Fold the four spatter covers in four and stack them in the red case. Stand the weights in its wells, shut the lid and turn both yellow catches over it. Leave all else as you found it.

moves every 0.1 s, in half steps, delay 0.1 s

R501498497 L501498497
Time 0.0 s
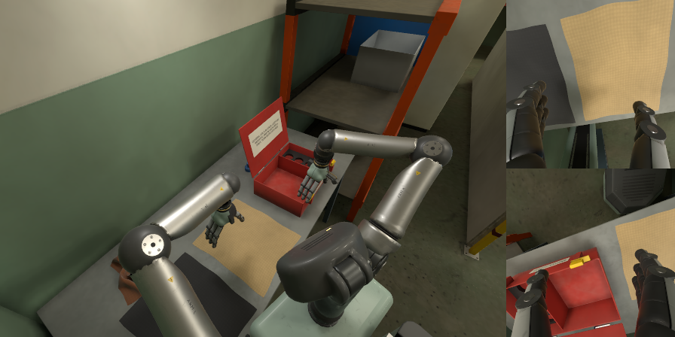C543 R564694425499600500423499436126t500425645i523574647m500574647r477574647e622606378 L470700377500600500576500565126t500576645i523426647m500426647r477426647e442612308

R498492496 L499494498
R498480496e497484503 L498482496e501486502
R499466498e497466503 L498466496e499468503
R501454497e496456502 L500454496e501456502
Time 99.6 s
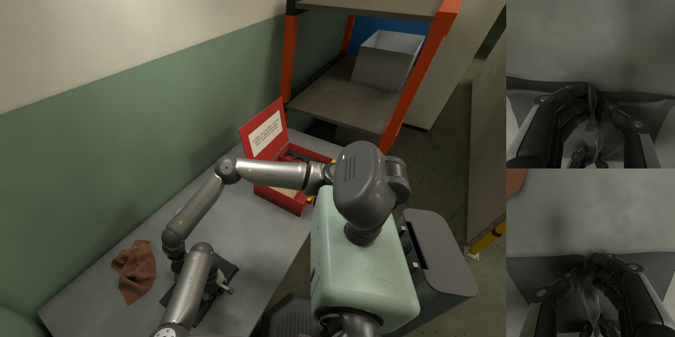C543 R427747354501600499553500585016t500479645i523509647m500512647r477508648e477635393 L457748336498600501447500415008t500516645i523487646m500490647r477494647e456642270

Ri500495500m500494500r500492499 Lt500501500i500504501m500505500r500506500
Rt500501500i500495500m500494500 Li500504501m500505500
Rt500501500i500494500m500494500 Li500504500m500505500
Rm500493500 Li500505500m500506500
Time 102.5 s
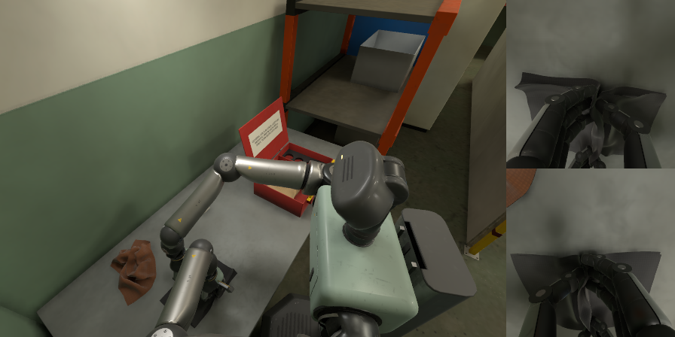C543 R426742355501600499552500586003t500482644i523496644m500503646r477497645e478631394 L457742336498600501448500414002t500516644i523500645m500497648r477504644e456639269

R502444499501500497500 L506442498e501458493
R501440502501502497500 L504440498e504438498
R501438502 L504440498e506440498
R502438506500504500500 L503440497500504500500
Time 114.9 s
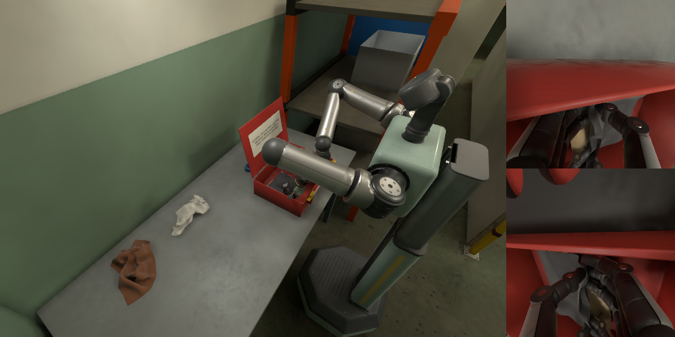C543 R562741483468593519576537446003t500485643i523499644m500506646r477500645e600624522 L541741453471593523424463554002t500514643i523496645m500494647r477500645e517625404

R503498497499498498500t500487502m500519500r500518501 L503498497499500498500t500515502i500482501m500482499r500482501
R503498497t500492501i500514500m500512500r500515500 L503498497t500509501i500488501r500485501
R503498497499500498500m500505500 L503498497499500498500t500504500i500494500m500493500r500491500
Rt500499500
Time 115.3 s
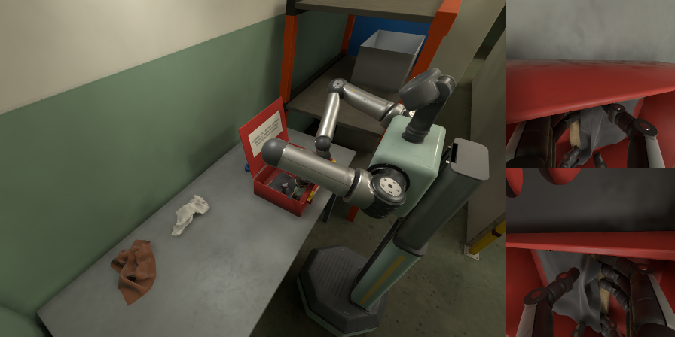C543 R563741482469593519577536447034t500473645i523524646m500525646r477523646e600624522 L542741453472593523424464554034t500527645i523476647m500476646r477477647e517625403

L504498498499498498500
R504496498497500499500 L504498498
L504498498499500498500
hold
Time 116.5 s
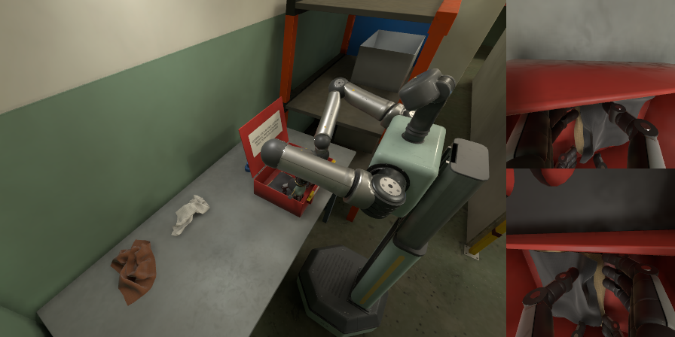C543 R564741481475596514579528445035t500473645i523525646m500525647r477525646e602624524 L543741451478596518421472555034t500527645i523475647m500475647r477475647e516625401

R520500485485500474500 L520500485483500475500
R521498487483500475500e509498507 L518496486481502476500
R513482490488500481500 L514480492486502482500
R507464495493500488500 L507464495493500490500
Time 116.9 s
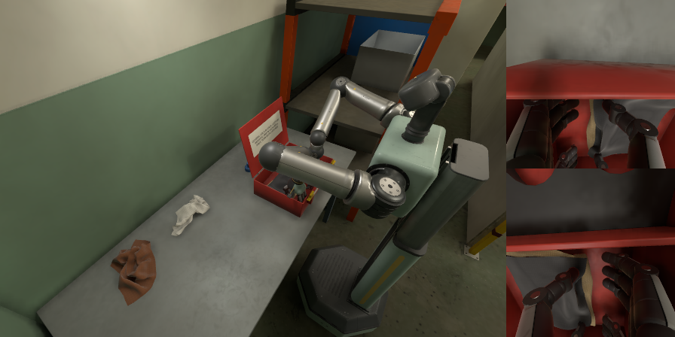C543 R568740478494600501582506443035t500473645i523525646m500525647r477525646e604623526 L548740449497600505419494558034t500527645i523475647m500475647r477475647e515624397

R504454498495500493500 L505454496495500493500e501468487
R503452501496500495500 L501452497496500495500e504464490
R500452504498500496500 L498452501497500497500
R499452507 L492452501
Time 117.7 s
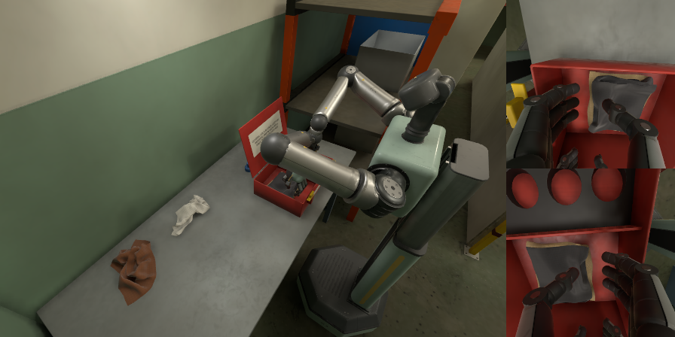C543 R567720480499600499582500443035t500473645i523525646m500525647r477525646e612610527 L545719449501600502418500558034t500527645i523475647m500475647r477475647e516610390

R493452509502502499500 L488454503498500501500
R493452509 L488454503
R494454511502500499500e512468493 L488454503e511468491
R494454511 L490452502e513466490
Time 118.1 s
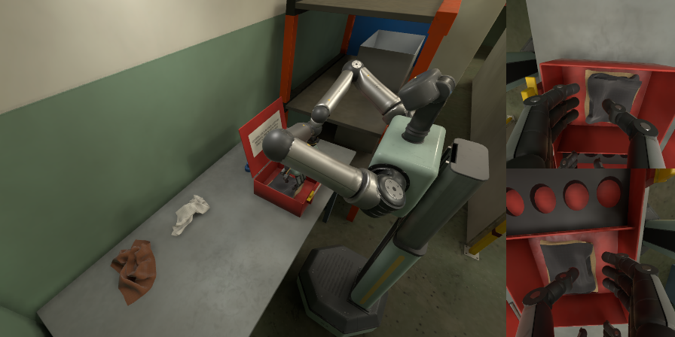C543 R565709483499600500582500442035t500473645i523525646m500525647r477525646e615603527 L542709450501600501418500558034t500527645i523475647m500475647r477475647e518604387

R495456509 L490454502498500501500e509476492
R497460508501500497500 L490458502
R496466506 L492468501
R497476503 L494478501
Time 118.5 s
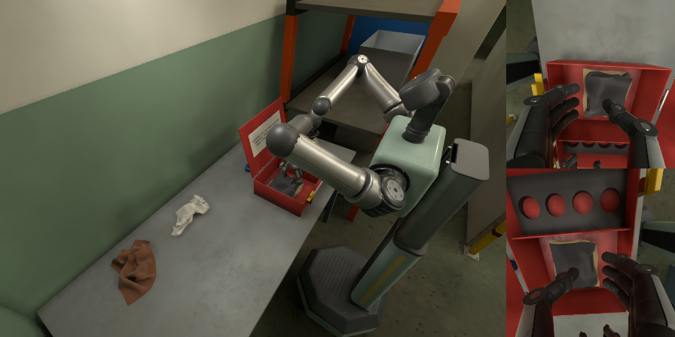C543 R564701485501600500582499442035t500473645i523525646m500525647r477525646e618598526 L540700450500600500418500558034t500527645i523475647m500475647r477475647e520599385

R499488503 L498488501
L502494499
R502498499
hold
hold
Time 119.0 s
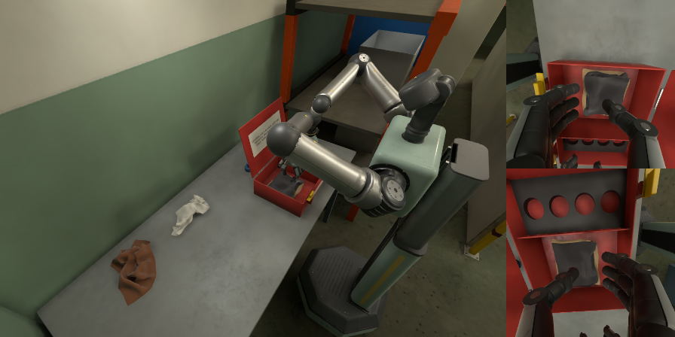C543 R564699485501600500582499442035t500473645i523525646m500525647r477525646e618597525 L539699450501600500418500558034t500527645i523475647m500475647r477475647e520598384

B501504501
B504510504
B507517507
B510524509
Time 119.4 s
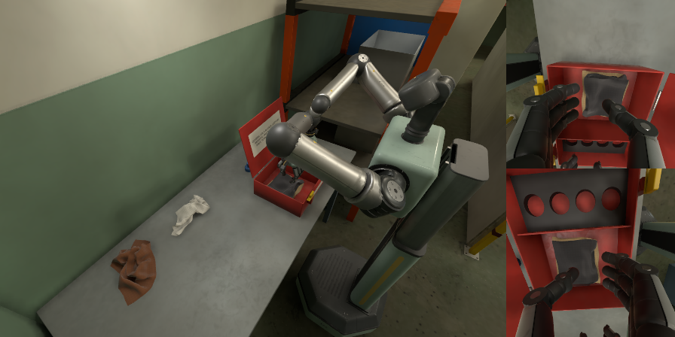C543 R561699483500600500582500443035t500473645i523525646m500525647r477525646e616597524 L537699449500600500418500557034t500527645i523475647m500475647r477475647e518598383

B512531511
B514537514
B516543517
B518548518
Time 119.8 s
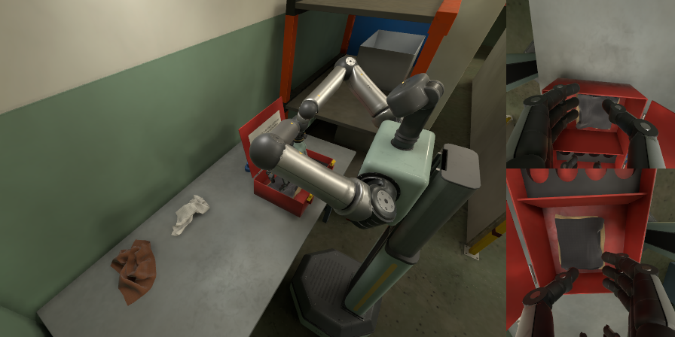C543 R542699469501600500585499447035t500473645i523525646m500525647r477525646e595597512 L520699433500600500415500553034t500527645i523475647m500475647r477475647e504598366

B520553520
B522557522
B523560523
B523563524
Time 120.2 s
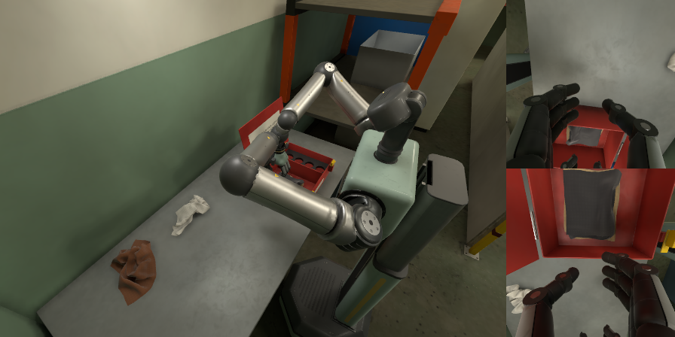C543 R517699447501600500588499452035t500473645i523525646m500525647r477525646e566597493 L497699410500600500412500548034t500527645i523475647m500475647r477475647e485598342

B524565525
B525567525
B525567525
B524565525
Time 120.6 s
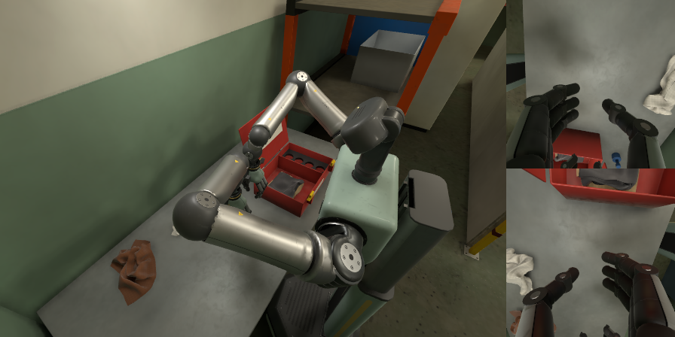C543 R488699419501600500591499459035t500473645i523525646m500525647r477525646e535597469 L471699380500600500409500541034t500527645i523475647m500475647r477475647e465598312

B524565525
B523563524
B523561523
B521556521
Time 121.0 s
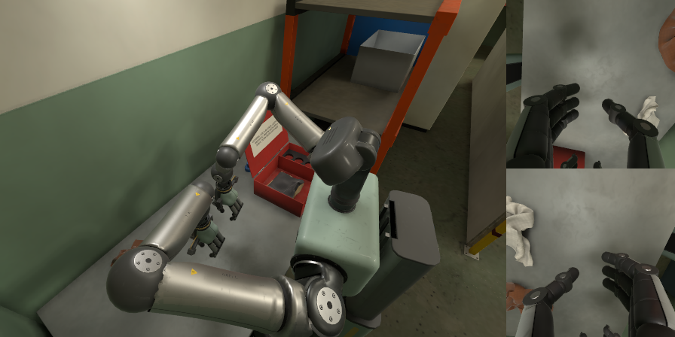C543 R464699390501600500594499466035t500473645i523525646m500525647r477525646e506597444 L450699350501600500406500534034t500527645i523475647m500475647r477475647e449598282

B520554521
B519549519
B517543517
B514537514
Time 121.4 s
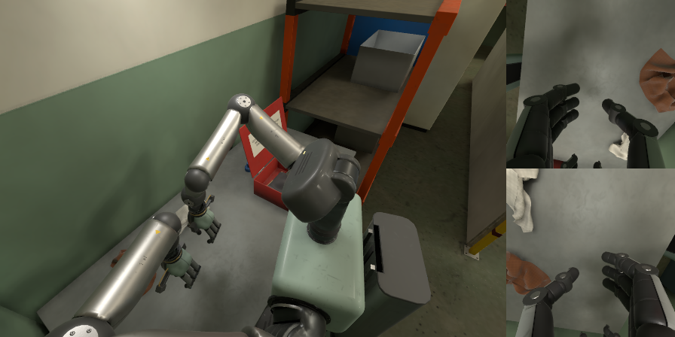C543 R446699366501600500596499472035t500473645i523525646m500525647r477525646e485597423 L434699326501600500404500529034t500527645i523475647m500475647r477475647e437598257

B512531512
B510525509
B507518507
B504511504
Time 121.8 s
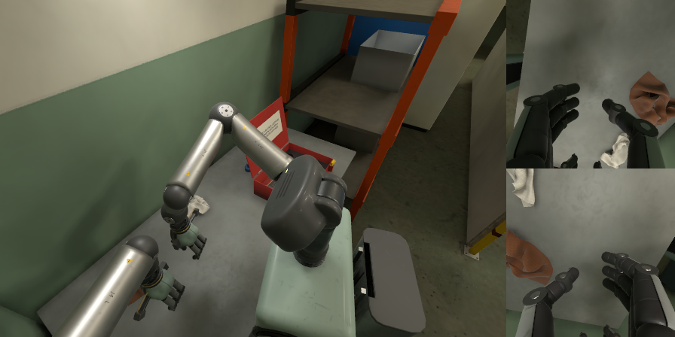C543 R437699354501600500597499474035t500473645i523525646m500525647r477525646e475597411 L426699313501600501403500526034t500527645i523475647m500475647r477475647e431598245

hold
hold
L502498504 B500500500
L492500506500506500500t500499500i500501500
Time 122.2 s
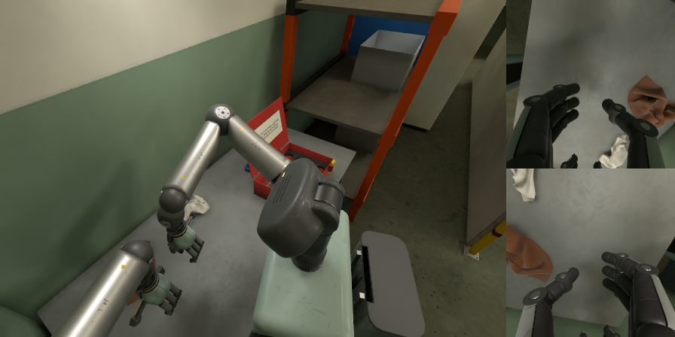C543 R437699353501600500597499475035t500473645i523525646m500525647r477525646e474597410 L426699312500600500403500526034t500527645i523475647m500475647r477475647e431598243

L481504506500512500500t500495498i500503499m500503499r500503499
L469508509500520500500t500499500i500502500m500501500r500501500
L461508515500526500500t500497500m500502500r500502500
L456510519500530500500t500492498i500504499m500504499r500504499
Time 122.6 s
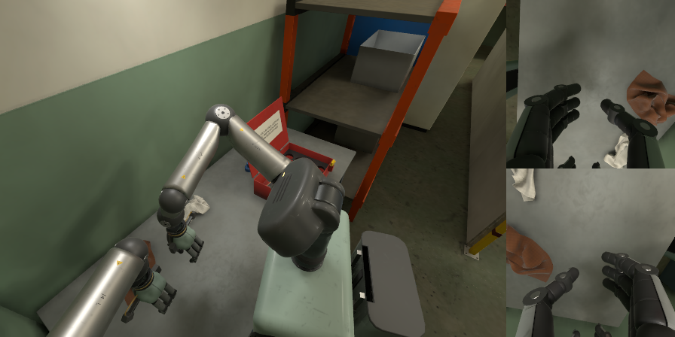C543 R436699353501600500597499475035t500473645i523525646m500525647r477525646e473597410 L419700314501600500408501539031t500525644i523477646m500476646r477476646e430599247

L453510522501532502500t500500501i500501500m500500501r500500501
L452510520501532502500i500499500r500500501
L452508520501532502500i500498501m500499501r500499501
L450510519500532500500
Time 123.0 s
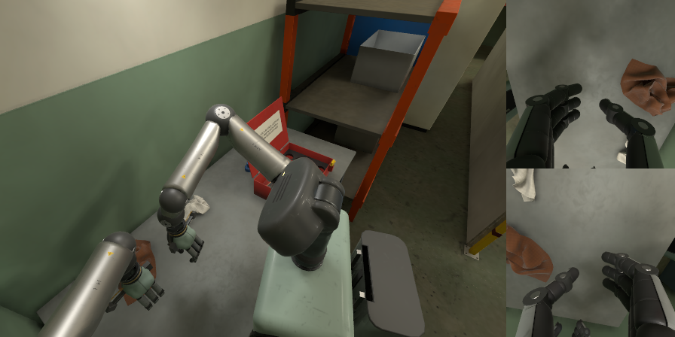C543 R436699353501600500597499475035t500473645i523525646m500525647r477525646e473597410 L408703319500600500420500560030t500524645i523477646m500477647r477477647e429601253

L450510521500532500500t500501500e500504546
L450512521501532502500
L452510520501532502500
L457514516501532502500
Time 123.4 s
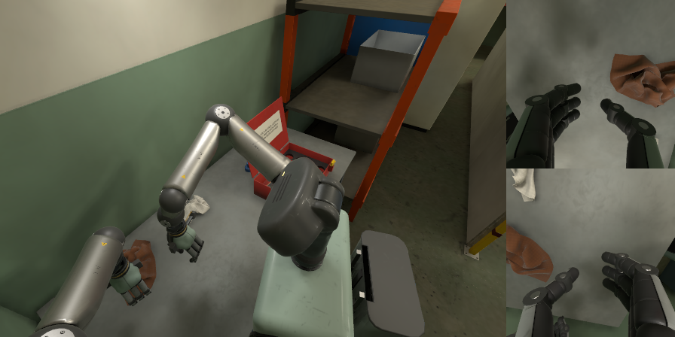C543 R436699353501600500597499475035t500473645i523525646m500525647r477525646e473597410 L397706324501600500437501578030t500524645i523477647m500477647r477477647e429602262

L459518515501532502500
L462524512501532502500e493530535
L465526510501530502500e490538528
L469528509501532502500e489542524
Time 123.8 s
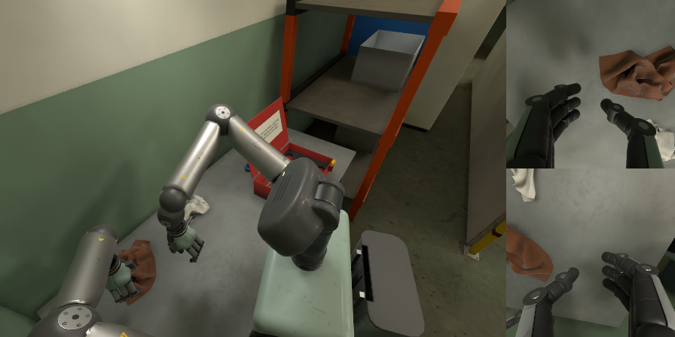C543 R436699353501600500597499475035t500473645i523525646m500525647r477525646e474597410 L388711327500600500458500591030t500525645i523477647m500477647r477477647e428607269

L469530509500532500500e491544530
L470530511500532500500e493546534
L470528511501532502500e494544533
L469526509501530502500e496546532
